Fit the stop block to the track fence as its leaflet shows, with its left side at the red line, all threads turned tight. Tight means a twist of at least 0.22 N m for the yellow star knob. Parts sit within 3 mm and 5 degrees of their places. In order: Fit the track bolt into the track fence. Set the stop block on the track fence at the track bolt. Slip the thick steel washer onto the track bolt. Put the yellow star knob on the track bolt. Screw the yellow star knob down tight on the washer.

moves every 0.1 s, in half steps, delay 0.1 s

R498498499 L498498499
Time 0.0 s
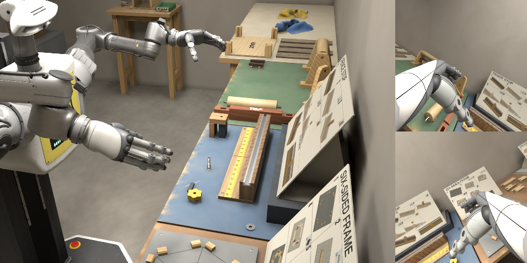C530 R471626448571549550558499419103t509490633i525612635m507613635r489613631e364563393 L509625611554538424416522451104t509510633i525388635m506387635r489387631e383630674

Ri499500500m500498500
Ri497500500m499479498r500489501
Ri494500500m498453484r499455493
Ri493500499m500443458r499437468
Rm501461455r500449443
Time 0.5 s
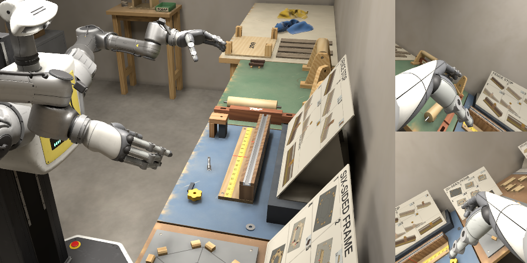C530 R471626448571549550558499419087t509490633i520612635m505574625r488579628e364563393 L509625610553538424416522451104t509510633i525388635m506387635r489387631e383630674

Rm502484469r500478451
Rr501496479
Rm500499493r501500494
Rm500500495r501500497
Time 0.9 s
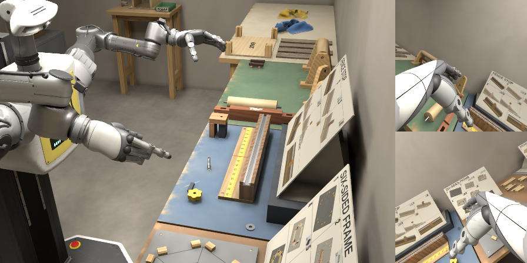C530 R471626448571549550558499419073t509490633i517612634m507547585r488543575e364563393 L509625610553538424416522451104t509510633i525388635m506387635r489387631e383630674

R499500502t501504501i500493502
R504500514t501507501i499489502e520492507
R511498526t502509500i500488501e538490511
R512498530t502510500i500489500e542490512
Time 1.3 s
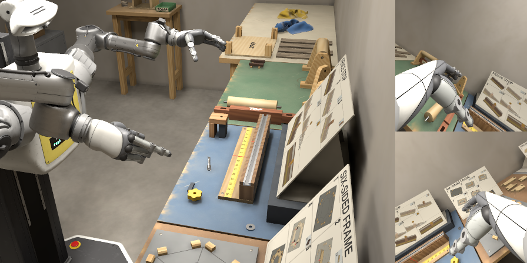C530 R472626450571549550558499419063t510496634i516603636m507547580r489543572e366562394 L509625610553538425416522451104t509510633i525388635m506387635r489387631e383630674

R510500528t502510500i500490500e537494509
R504498515t502510500i500490500e522500505
Rt502510500i500490500
Rt502510500i500490500
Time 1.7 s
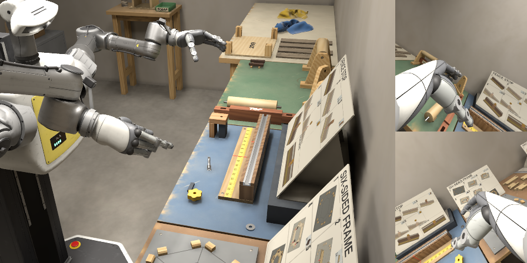C530 R474626455571550550558499419043t512509634i516589636m507547580r489543572e374561396 L509625611553538424416522451104t509510633i525388635m506387635r489387631e383630674

Rt502510500i500489500
R498500499t502509500i500489500
Rt501508500i500489499
Rt501507500i500494499 B500501500
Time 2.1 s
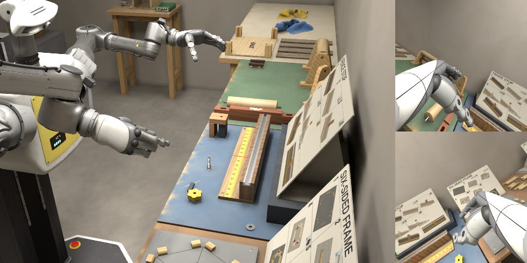C530 R474626455571549550558499419024t514521634i516576636m507547580r489543572e374561396 L509625611553538424416522451104t509510633i525388635m506387635r489387631e383630674

Rt501508500i500496500 B500509500
Rt500501500i500497500 B500523500
Rt501511497i502485496m500500498r500501498 B500538500
Rt500501500i500499500m500501500r500501500 B500549500
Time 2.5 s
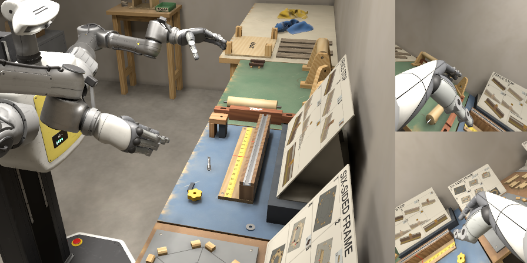C530 R475626460571549551558499419014t515527634i517569635m507547580r489543571e375561400 L510624615554538425416522451104t509510633i525388635m506387635r489387631e384630679

Rt500502501m500500501 B501554500
Rt499500501i499502501m500500501r500500501 B501554500
Rt501515496i502486495m500500497r500500498 B500547500
Rt500501500i499501500m500500499r500499500 B500536500
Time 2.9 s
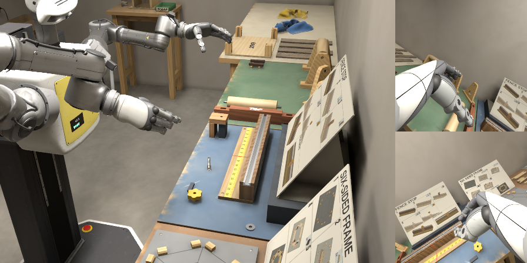C530 R482626484571550550558499419008t515532634i517566635m507547580r489544571e381561422 L517625640553538424415521451104t509510633i525388635m506387635r489387631e390630700

Ri499507502m500500501 B500520500
Rr500500501
hold
hold
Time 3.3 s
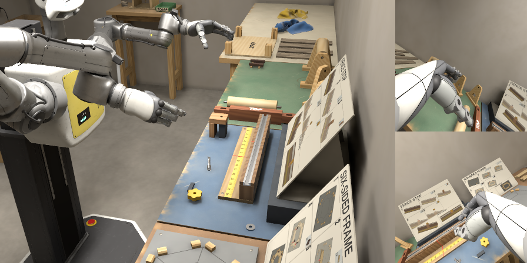C530 R484626491571549550558499419009t516532634i517569635m507547580r489543571e383562431 L519625646553538424415522451104t509510633i525388635m506387635r489387631e393630710

hold
hold
hold
hold
